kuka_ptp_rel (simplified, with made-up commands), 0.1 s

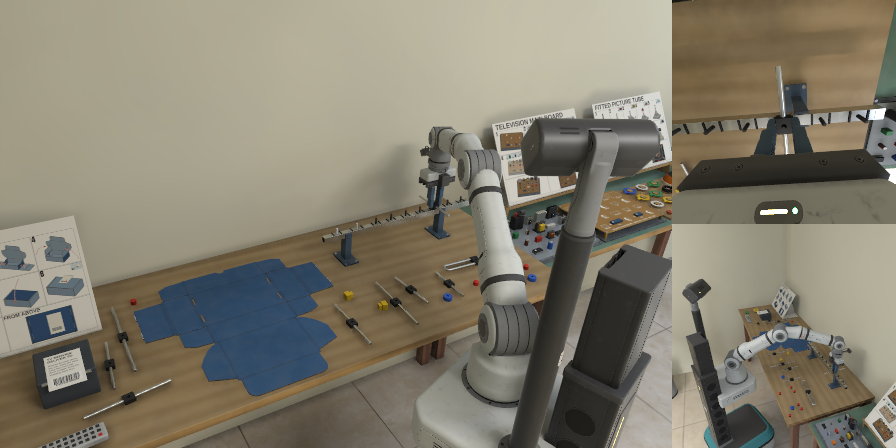R joints 43 50 55 0 75 -24, 573 -471 122, 0 1 -100, -32 -95 -1, 21. Torso joints 386. Base. Camera -331 1009 1003, 58 -65 -49, -73 -68 2

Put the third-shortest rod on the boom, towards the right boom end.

PTP_REL {A1 0.01, A2 -0.01, A3 0.24, A4 0.00, A5 -0.23, A6 -0.01}
GRIP(10.2)
